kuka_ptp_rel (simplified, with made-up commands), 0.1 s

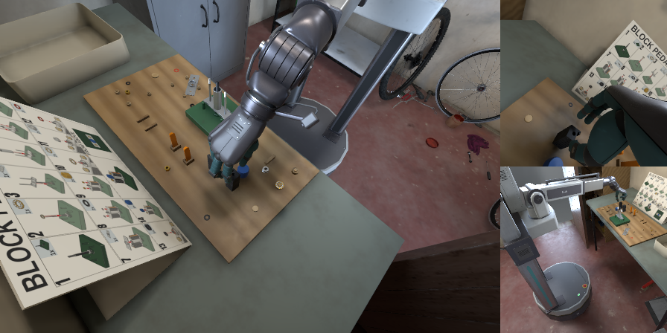R joints -3 81 156 -12 -45 19, 790 30 903, 1 -1 -100, 98 -17 1, 36, tips 15 22 122, 24 73 123, 6 74 123, -9 32 78, -18 32 70. Torso joints 705. Base. Camera 989 153 1325, -46 -21 -86, -57 82 11

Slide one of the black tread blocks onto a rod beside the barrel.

PTP_REL {A1 0.03, A2 -0.23, A3 0.7, A4 0.00, A5 0.06, A6 0.30}
